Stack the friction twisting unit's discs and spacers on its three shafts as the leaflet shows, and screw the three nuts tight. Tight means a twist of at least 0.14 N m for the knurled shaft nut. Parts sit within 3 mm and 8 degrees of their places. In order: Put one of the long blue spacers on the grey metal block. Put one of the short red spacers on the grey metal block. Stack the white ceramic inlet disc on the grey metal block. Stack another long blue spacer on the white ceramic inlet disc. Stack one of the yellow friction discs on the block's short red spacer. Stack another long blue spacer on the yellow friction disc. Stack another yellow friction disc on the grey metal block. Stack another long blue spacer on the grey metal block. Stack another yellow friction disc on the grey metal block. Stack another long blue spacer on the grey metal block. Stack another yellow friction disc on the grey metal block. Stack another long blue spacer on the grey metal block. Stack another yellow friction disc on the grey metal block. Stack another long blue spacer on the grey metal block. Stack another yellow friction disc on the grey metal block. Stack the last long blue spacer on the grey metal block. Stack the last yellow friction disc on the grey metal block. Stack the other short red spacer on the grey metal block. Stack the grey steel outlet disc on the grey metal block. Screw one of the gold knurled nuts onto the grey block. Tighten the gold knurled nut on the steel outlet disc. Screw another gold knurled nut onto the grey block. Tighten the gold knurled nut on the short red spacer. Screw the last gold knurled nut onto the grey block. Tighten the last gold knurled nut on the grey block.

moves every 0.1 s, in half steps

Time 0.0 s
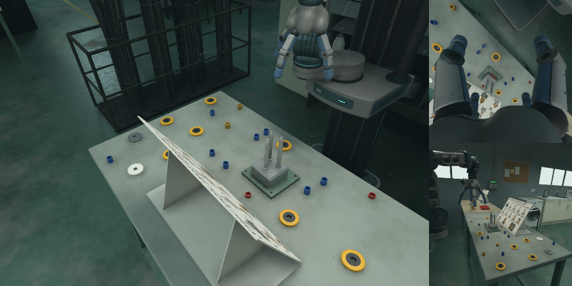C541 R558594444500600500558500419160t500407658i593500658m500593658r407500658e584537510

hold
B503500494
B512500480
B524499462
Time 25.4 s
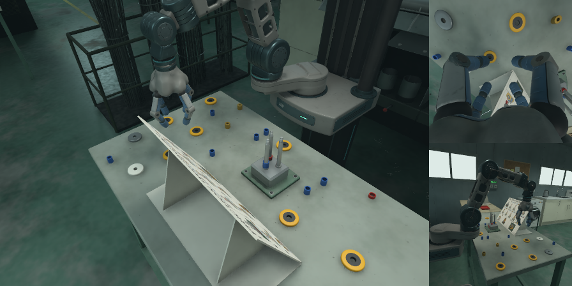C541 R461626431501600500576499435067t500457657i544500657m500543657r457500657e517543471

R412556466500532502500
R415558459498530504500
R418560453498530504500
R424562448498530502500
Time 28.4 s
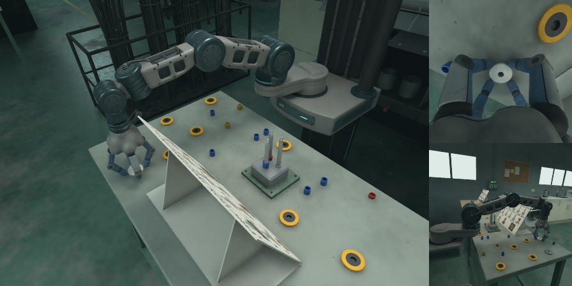C541 R427659412500600500549500413049t500466657i535500657m500535657r466500657e488582448

Rt500499500i501500500m500501500r504500500
Rt500501499i498500499m500498499r502500499
Rt500504498i494500498m500494498r505500498
R502502500500500500500
hold
R500498500t500503500i495500499
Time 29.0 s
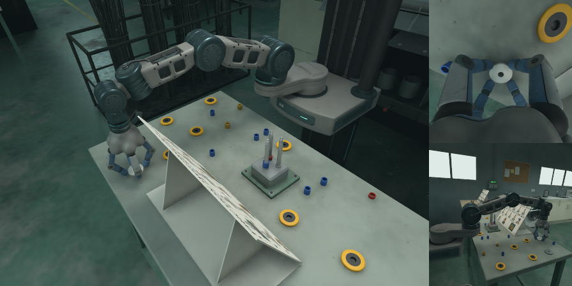C541 R427659412500600500549500413047t500467657i534500657m500534657r467500657e489581448

R500496500
R500492500
R500490500
R500486500
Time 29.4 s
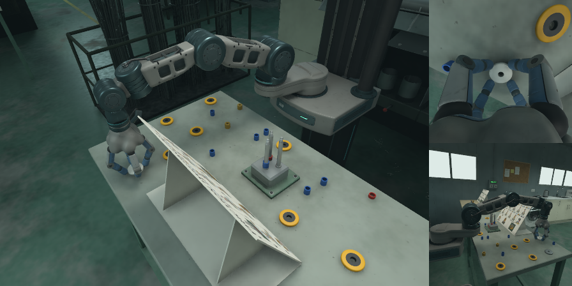C541 R427657412500600500549500413047t500467657i534500657m500534657r467500657e489581448

R502482502
R509470509
R520460518
R533456526
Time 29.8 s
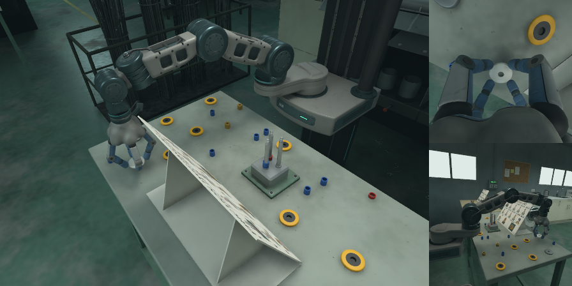C541 R429652413500600500549500413047t500467657i534500657m500534657r467500657e491575450

R546460529
R552464530500506500500
R554466530500514498500
R556468530500518498500
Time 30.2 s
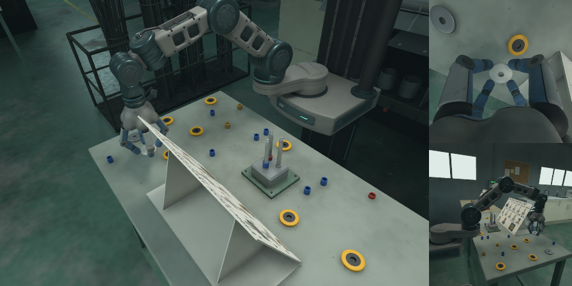C541 R441643420499600500543500410047t500467657i534500657m500534657r467500657e499560457

R557470528500516498500
R559472525500516498500
R561472521502516498500
R561474519502518498500
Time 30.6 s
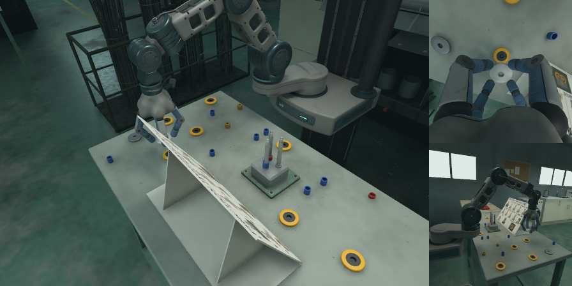C541 R453638425499600500532500405047t500467657i534500657m500534657r467500657e509549463

R562474517502518498500
R562474515500516498500
R564474511500516500500
R563474509500516500500
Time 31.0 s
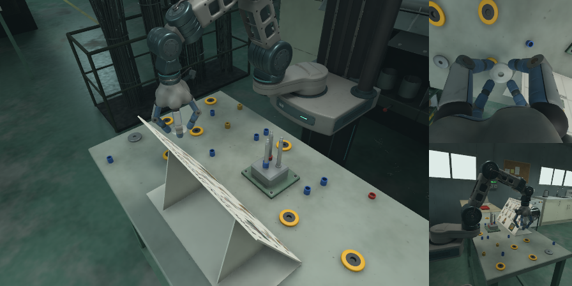C541 R466632428499600499519500402047t500467657i534500657m500534657r467500657e520542468

R565474507502518498500e545480527
R565476505502518498500
R564478501500516498500
R566478497500516498500
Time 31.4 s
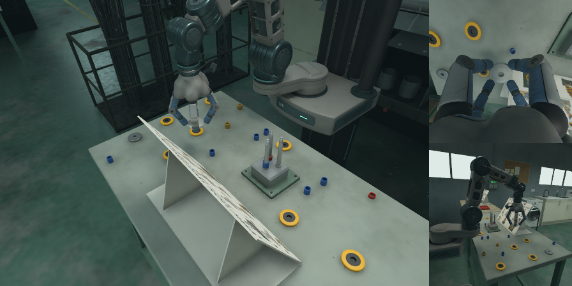C541 R478628429499600500508500400047t500467657i534500657m500534657r467500657e531538474

R566476495500516498500
R563476491500516498500
R563478487500518498500
R565480485502518498500
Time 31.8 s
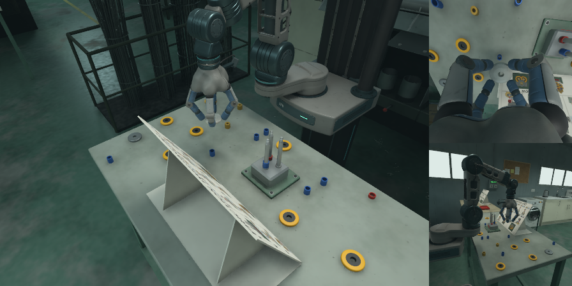C541 R494623427499600499494499400047t500467657i534500657m500534657r467500657e541537478

R564480483502516498500
R562480479500516498500
R562482475500516500500
R561482473500516500500
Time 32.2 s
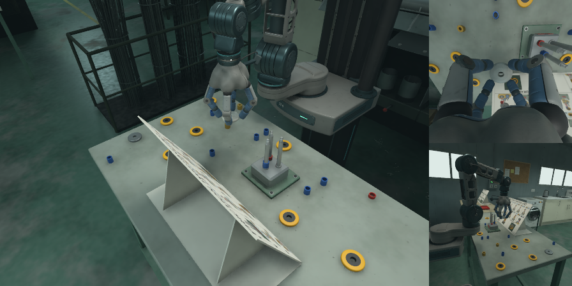C541 R507619423499600500482500402047t500467657i534500657m500534657r467500657e548537480

R561484471500516498500
R559484467500518498500
R556486465500518498500
R556486461500516498500
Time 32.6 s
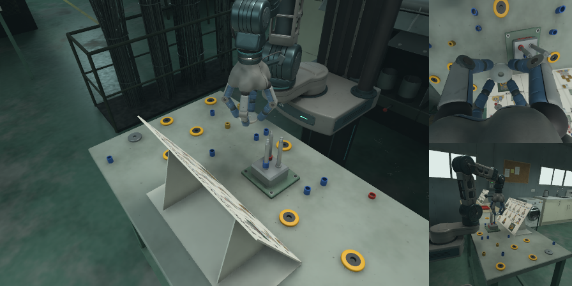C541 R519616416500600500470500405047t500467657i534500657m500534657r467500657e552538479

R556488459500516498500
R553490456500514500500
R551494454500510500500
R549496452
